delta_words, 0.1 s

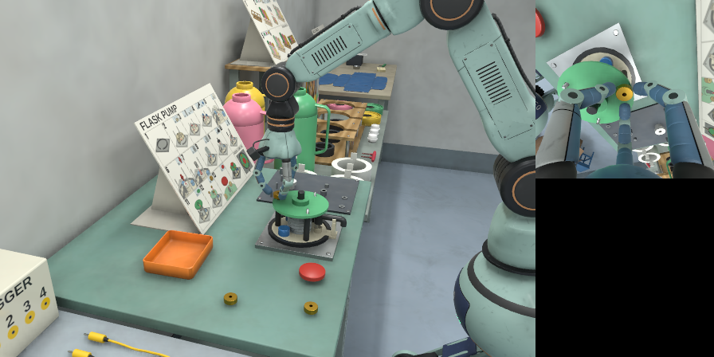R 32 457 951, -1 100 0, -34 -1 94, 30, tips 0 -23 146, 19 11 147, -20 12 147. Base. Camera 568, 1 41 91, 100 -1 0

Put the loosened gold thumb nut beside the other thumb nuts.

R right 0 cw 29 open 1t500500500i499499500m500500500 B500500500
